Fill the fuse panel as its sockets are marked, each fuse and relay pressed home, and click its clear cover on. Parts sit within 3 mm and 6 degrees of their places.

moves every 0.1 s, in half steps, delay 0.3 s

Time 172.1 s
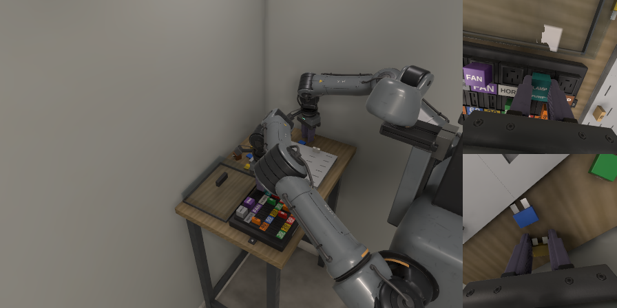C540 R573739555504600502451500587028e624650504 L520725472501600500556500583027e525637398

L500500500500500500509
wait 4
R500496500 L500496500
R500488500 L500484500
R497476497500504500500 L501472502502498499500
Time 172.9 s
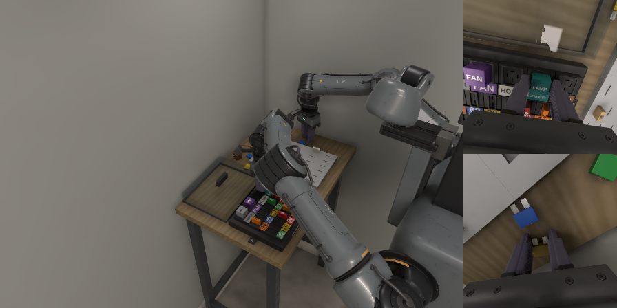C540 R573739555504600502451500587028e624650504 L520725472501600500556500583036e525637398

R492464488498514501500 L503460509509496497500
R481458475492532503500 L507456521525492492486
R463464453482558504500 L514460535543486484500
R448474433475580502500e468498487 L520462548559482474500
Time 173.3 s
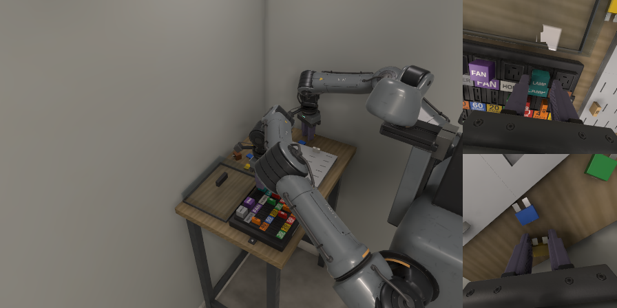C540 R573736555504600502452500588028e624649504 L520721472501600501556499583036e525635397

R440476421470594499500e470488485 L523458556568478469500
R437472418466600494500e473482484 L523456558566480465500
R439470419464602487500e473488484 L523458551561484467500
R437470420462600481500e477492487 L516468537546488474500
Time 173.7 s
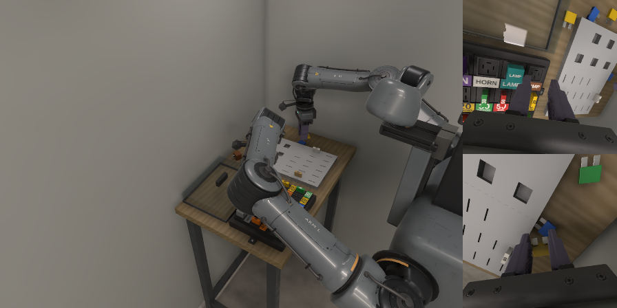C540 R564728543499599487500513599028e620647502 L523711481513592537543461581022e509636383

R437472420461596477500e482494489 L508482518526492483500
R437470420457594472500e482500491 L503494509512498492500
R437470420455592465500e481510494 L501500504
R438470421455588460500e484512497
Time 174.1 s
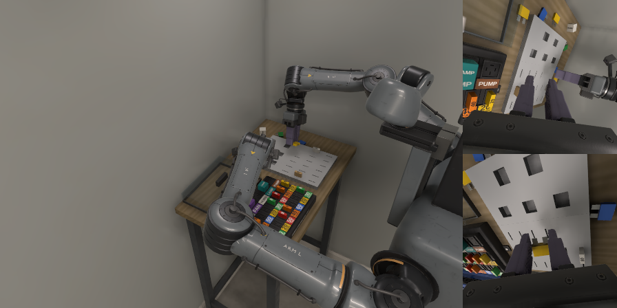C540 R550721525490593464569533564028e614644499 L527703490524567570523426563022e494649369

R444472428457578459500e489514499
R456478443463562464500e494514502
R471486463475538477500e499510503
R485492482487520487500
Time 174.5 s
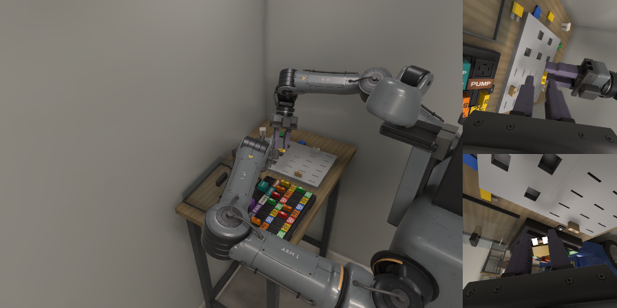C540 R536714507482581444598519495028e610645497 L528702491525564573521423561022e493651367

hold
hold
R500500500
hold
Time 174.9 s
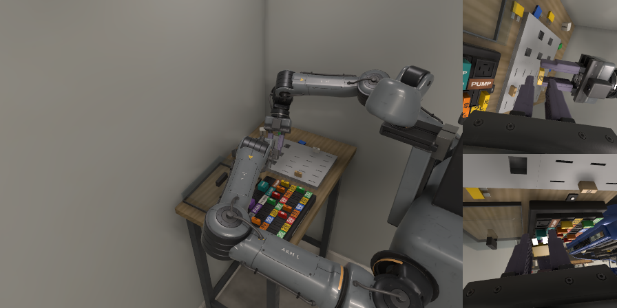C540 R531712500479574437595501469028e609647497 L528703491525564573521423561022e493651367

hold
L502504506
L504510513
L507518521
L509522527
L508518523
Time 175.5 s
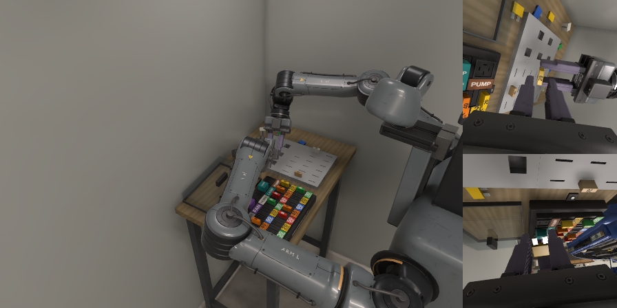C540 R530711500478574436595500468028e609647497 L528703492525564573521423561022e493651368

L505512515
hold
L501502502
L500500500500500500478
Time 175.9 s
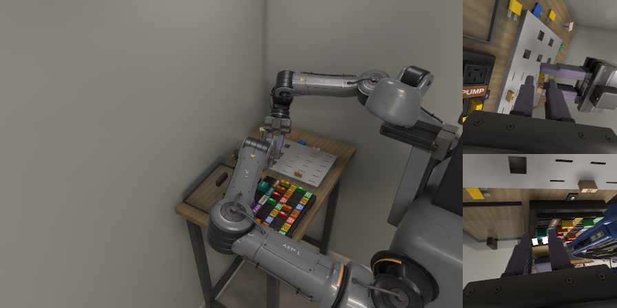C540 R531711500479574437595500468028e609647497 L530707496525564572521423561022e495654373

hold
hold
hold
hold
L500500500
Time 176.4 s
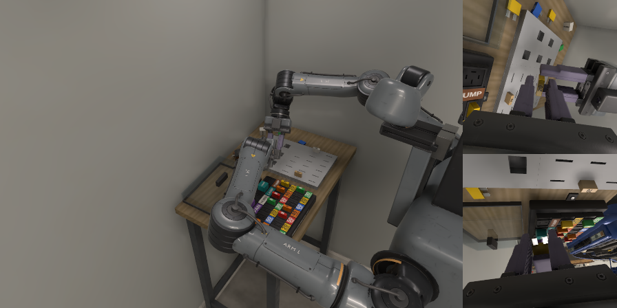C540 R531711500478574437595500468028e609647497 L530708497525564572521423561022e496654374

hold
hold
R500500500500500500511
hold
hold
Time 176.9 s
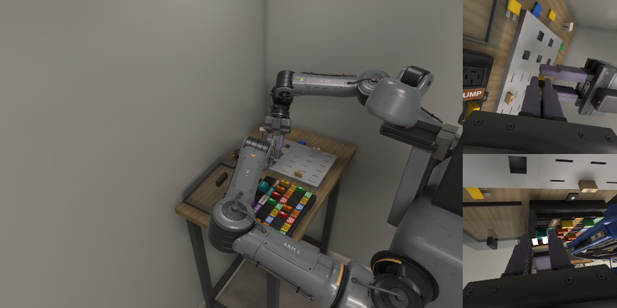C540 R530711500478574437595500468028e609647497 L530708497525564572521423561008e496654374

hold
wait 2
R501496504 L499496496
R503490509 L496490489
R499488517504502499500 L496486476497500503500
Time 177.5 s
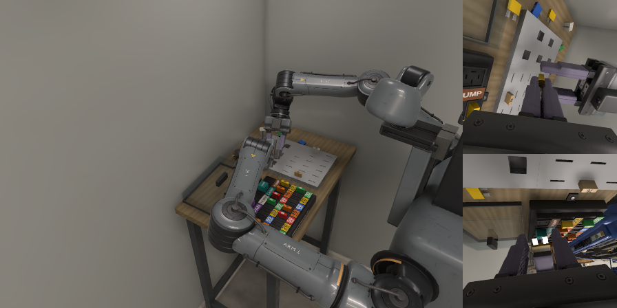C540 R531712500478574437595500468039e609647497 L530708497525564572521423561008e496654374

R490492527511504494500 L501486460490502508500
R468514532525510487505 L517496442473506515500e513442496
R441546530544516481500 L536516423454514526500e540420525
R425570529556520479500 L551530412439518533500e566414552
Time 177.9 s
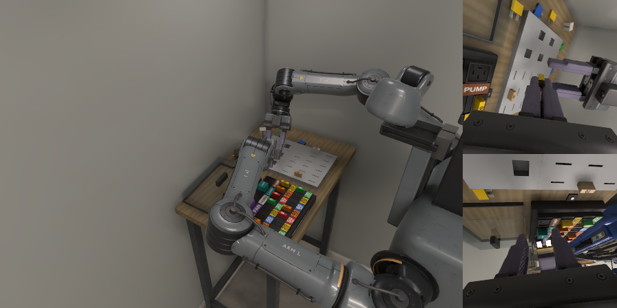C540 R531710503478576438594500467039e608646496 L529706493524566571522425562008e495653372

R423578528560522478500 L556536401431520533500e586420568
R434562524551520483500 L555534404432520531500
R453542516537514490500 L548532415439520525500
R474524511522508495500 L535532440455514517500
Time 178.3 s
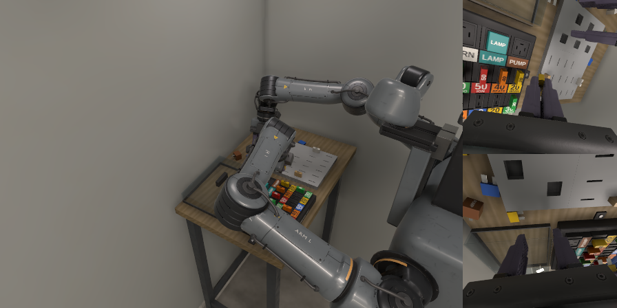C540 R518720510485594470590500456044e594647487 L538709476514590541542457580008e502638375

L522536470475508508500
L509532489489504504500
R498500501 L501522496
L500510500
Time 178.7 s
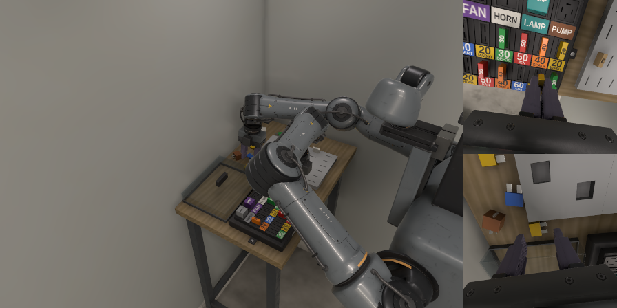C540 R509728513490599493586504449044e581654474 L546716461502600505555495583008e520629389

hold
hold
hold
R500504500 L500502500
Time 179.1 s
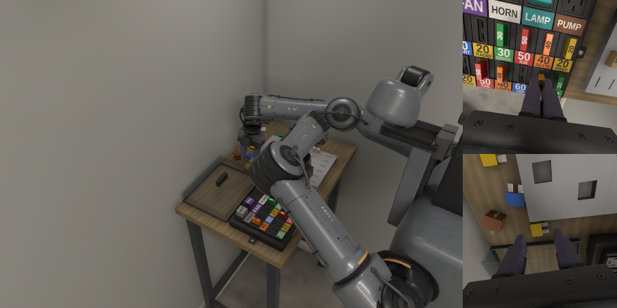C540 R509728513490599494586505448044e580654474 L547721459500600500557500582008e522631392

R498510501 L500506500
R497522499 L500506500
R497530497 L500506500
R497534497 L500510500
R497534497 L500514500
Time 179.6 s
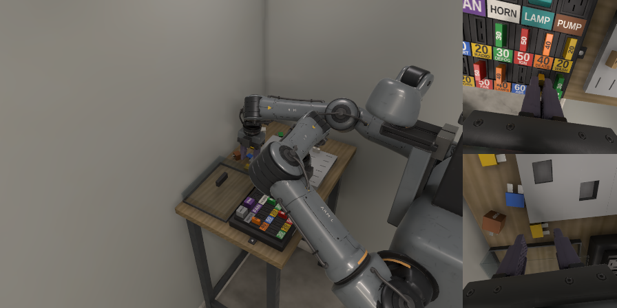C540 R509730513490599494586505448044e580655474 L547722459500600500557500582008e521631392

R497524499 L500514500
R498514501 L500512500
L502510499
R499502498
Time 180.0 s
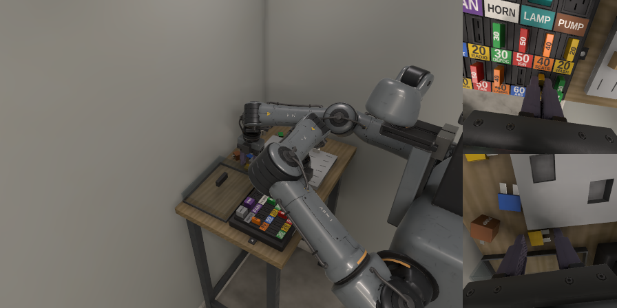C540 R508736512490599494586505448044e580659474 L547723459500600500557500582008e521632392

R500500500500502500484
R502500499
R502500499500500500500
hold
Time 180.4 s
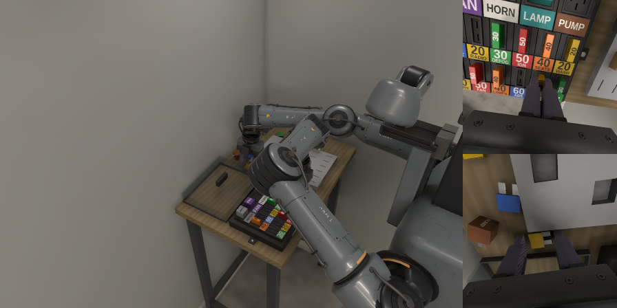C540 R508738512490599494586505448044e579661474 L547724459500600500557500582008e521633393

hold
hold
hold
hold
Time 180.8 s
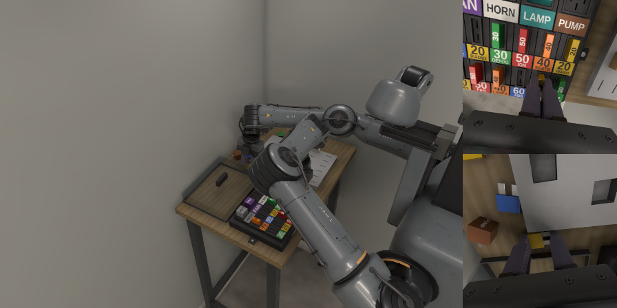C540 R508738512490599494585505448033e579660474 L547724459500600500557500582008e521633393

R502484499 L502512499
R502466499 L502518499
R508448499 L502526499
R523446499 L502532499
R555468501497500499500 L502528499
R583494498497500497500
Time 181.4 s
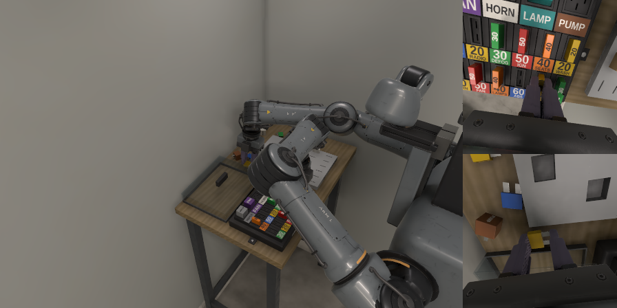C540 R508733512490599494585505448033e580658474 L547725459500600500557500582008e521633393

R596504498 L502520499
R589510496e599478568 L502514499
R564518496 L502506499
R537524496 L502500499
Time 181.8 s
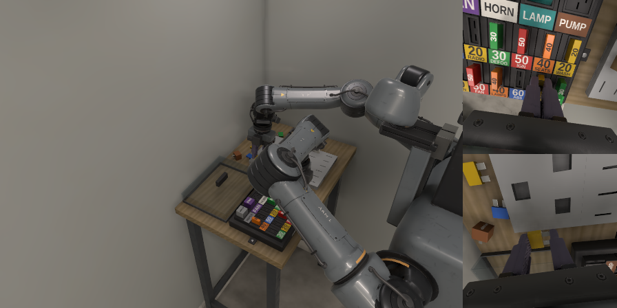C540 R521727512491599493585504448033e593648486 L547725459500600500557500582008e521633393

R516524497499500496500 L502498499
R504520499
R500512500
hold
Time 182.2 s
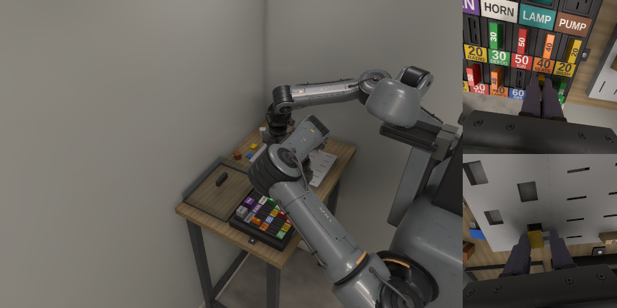C540 R533732512491599493585503448033e609647497 L547725459500600500557500582008e521634393

R500502500
hold
hold
hold
L500500500500500500500
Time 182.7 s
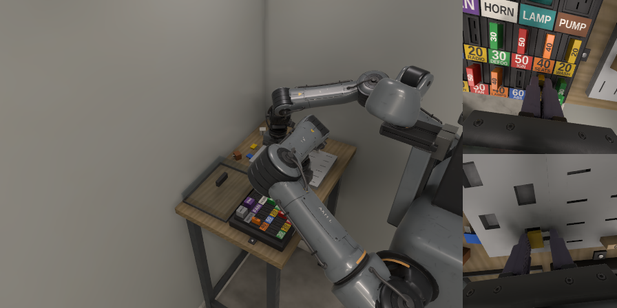C540 R533733512493599493585503448033e608648497 L547725459500600500557500582008e521634393

hold
hold
hold
R500502500500500500511 L500500500500500500511
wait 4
R500500500
R500496500 L500496500
R503490501 L500486500
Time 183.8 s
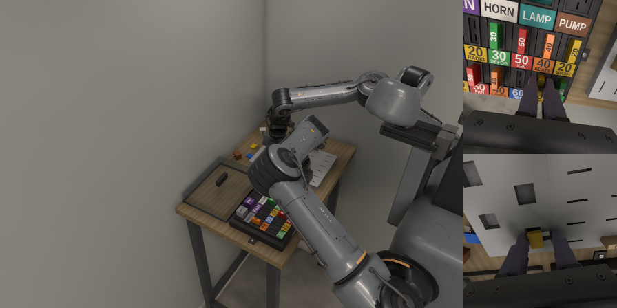C540 R533734512492599493585503448044e608648497 L547725459500600500557500582019e521634393

R503484501500510500500 L496474499501500497500
R503482501499530498500 L485462501506502494500
R502486499498554494500e497494497 L463458502515502487503
R501494497497582491500e491490492 L430462504528504476500
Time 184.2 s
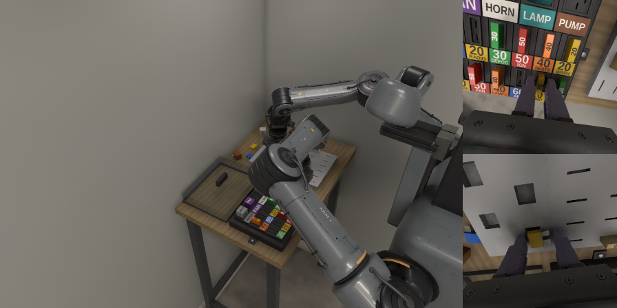C540 R533733512492599493585503448044e609647497 L547724459500600500557500582019e521633393

R501498496499600490500e491488491 L401466506540506468500
R503500495501608489500e491490491 L386464506547506463500
R504502494501610491500e489496493 L382464507551508462500
R505500496501608491500e489494491 L380462508551506462500
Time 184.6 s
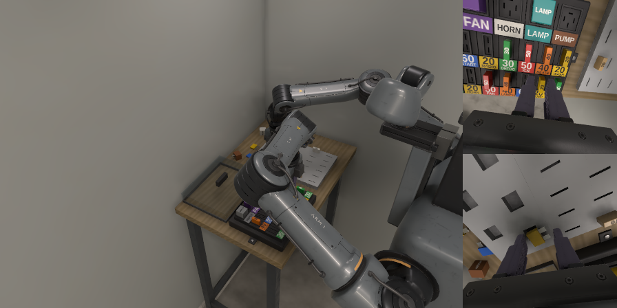C540 R534730512494600494558499418044e609646497 L538716460511599512557484580019e510631381

R505502496502594493500 L390466505546504466500
R502508499503570497500e492496494 L413472504538504475500
R503514501503544497500 L444480502526502483500
R502516499501520497500 L473490502512500492500
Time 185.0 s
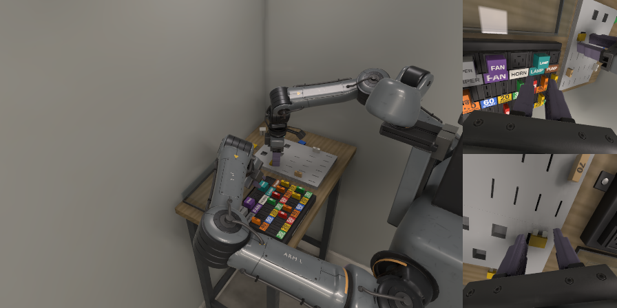C540 R535730511498600498479498402044e607644495 L513707462538581544551442563022e490644354

R502516499500506500481 L492498501503500497500
hold
R500504500
hold
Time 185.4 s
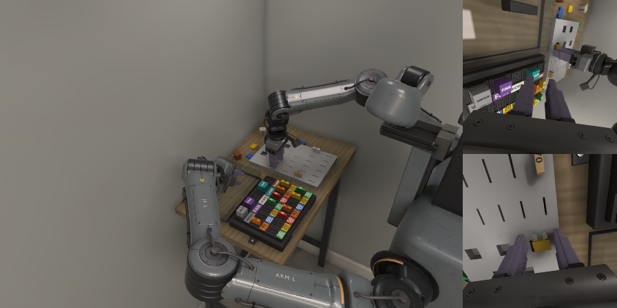C540 R535733510500600500445501417044e605645494 L499703462549565558542424549022e486652346

R500500500
hold
hold
R500500500500500500496
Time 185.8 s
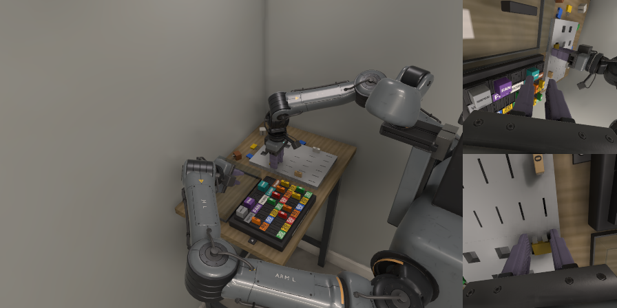C540 R535734511500600501445500417029e605646495 L499703462550564558542423549022e486652346

hold
hold
R500490500
R499480498
R492466490497492503500
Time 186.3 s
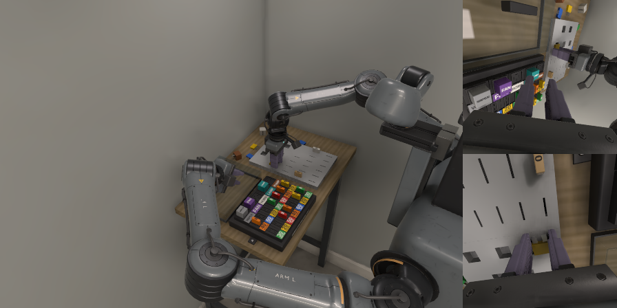C540 R535734511500600501445500417029e605646495 L499703462550564558542423549022e486652346

R484458478492478507500
R467458456485454518500
R450466432480432528500
R441468416480418536500e520492508
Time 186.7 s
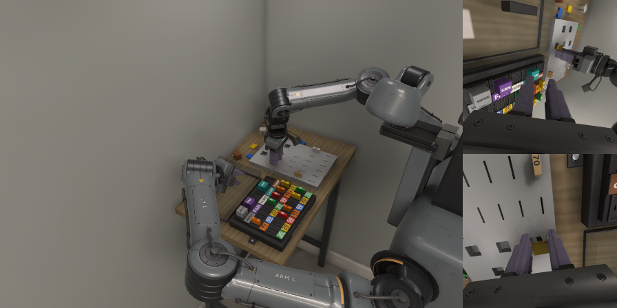C540 R534728509498600499449498414029e606644494 L499703462550564558542423549022e486652346

R434468410482412546500e520496510 L500500500
R432466409486412553500
R434466410490416558500
R441466416494426559500
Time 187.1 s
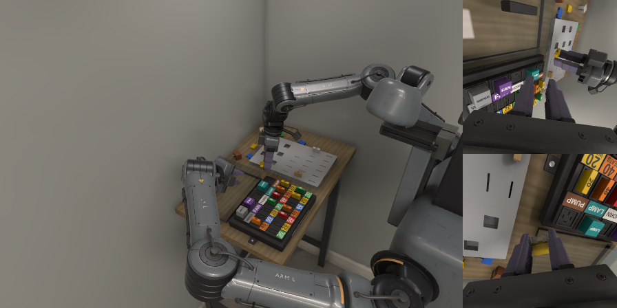C540 R523720494481596480502480402029e609641495 L499703462550564558542423549022e486652346

R449470428497438554500
R465480453500460538500
R481490475501480521500
R493498492499492509500
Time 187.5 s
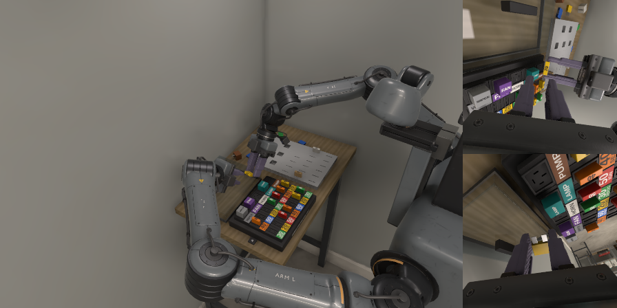C540 R509713475462582457565490424029e612644498 L499703462550564558542423549022e486652346

hold
R500500500
hold
hold
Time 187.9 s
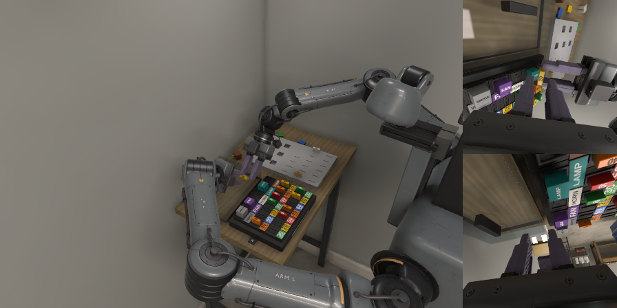C540 R505711470458576451576500435029e612646499 L499703462550564558542423549022e486652346

hold
L504504505
L510508511
L516516518
L520522521
L517520520
